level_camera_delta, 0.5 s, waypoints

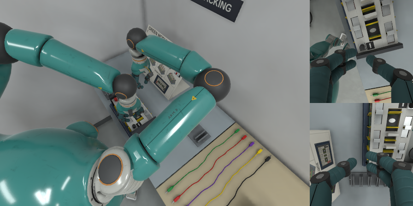R -69 529 454, 0 100 0, -78 0 -63, 16, tips 0 -17 146, 12 16 147, -12 16 147. L -115 549 281, -9 99 9, 96 6 29, 17, tips 0 17 146, 12 -16 147, -12 -17 147. Base. Camera 770, -2 84 54, 100 2 0

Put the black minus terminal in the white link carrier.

done
